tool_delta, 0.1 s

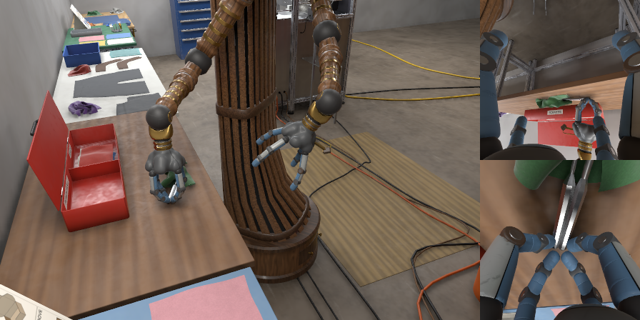R -263 725 986, 3 98 -21, 79 -15 -59, 19, tips 0 -24 175, 21 7 175, 0 16 172, -14 0 172. L 109 655 1085, -57 82 7, 48 40 -78, 195, tips 0 109 179, 110 0 179, 0 -110 179, -110 0 179. Base. Camera 1599, -2 51 86, 100 3 0

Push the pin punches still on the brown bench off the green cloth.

R491509504500500500485t500505498i491493496m500499500r500500500 L500500500t500500500i500500500m500500500r500500500 B500500500
